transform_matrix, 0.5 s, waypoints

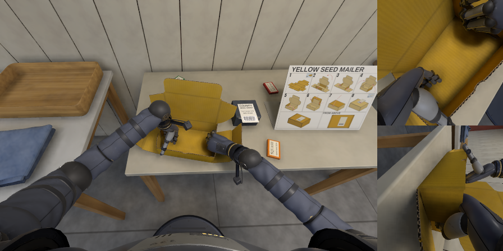R 500 -119 30, 76 -9 -65, 15 99 3, 0, tips 14 43 121, 21 55 126, 5 55 126, -12 55 122, -28 55 111. L 465 87 40, -46 20 -87, -79 35 50, 94, tips 15 15 122, 21 -92 126, 4 -96 125, -12 -94 121, -27 -95 107. Base. Head 0 55. Camera 118 1 686, 58 0 -82, 0 -100 0
right matrix: -0.637 0.145 0.757 0.500 0.116 0.989 -0.092 -0.119 -0.762 0.029 -0.647 0.030; gripper: 0.000; thumb: 0.014 0.043 0.121; index: 0.021 0.055 0.126; middle: 0.005 0.055 0.126; ring: -0.012 0.055 0.122; little: -0.028 0.055 0.111
left matrix: -0.400 -0.792 -0.460 0.465 -0.916 0.348 0.198 0.087 0.004 0.501 -0.865 0.040; gripper: 0.094; thumb: 0.015 0.015 0.122; index: 0.021 -0.092 0.126; middle: 0.004 -0.096 0.125; ring: -0.012 -0.094 0.121; little: -0.027 -0.095 0.107
base: 0.000 0.000 0.000
head: 0.002 0.958

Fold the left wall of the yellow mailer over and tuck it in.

right matrix: -0.576 0.153 0.803 0.503 0.114 0.988 -0.106 -0.123 -0.810 0.031 -0.586 0.022; gripper: 0.001; thumb: 0.020 0.078 0.100; index: 0.019 0.032 0.115; middle: 0.005 0.041 0.118; ring: -0.011 0.046 0.117; little: -0.024 0.049 0.108
left matrix: -0.416 -0.803 -0.426 0.463 -0.909 0.371 0.190 0.088 0.006 0.466 -0.885 0.044; gripper: 0.086; thumb: 0.015 0.005 0.125; index: 0.021 -0.094 0.126; middle: 0.004 -0.100 0.125
